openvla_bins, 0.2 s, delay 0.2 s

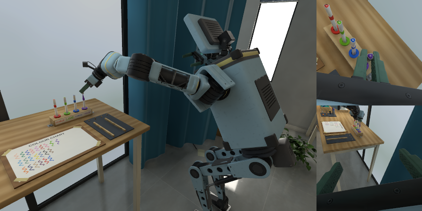R 212 -320 1208, -93 30 -22, -38 -69 62, 110. L -427 -85 957, -75 61 24, -2 -40 92, 10. Base. Camera 472, 6 -92 -40

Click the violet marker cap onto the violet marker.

128 128 128 128 128 128 255 127 135 131 128 128 128 0 128 128 128
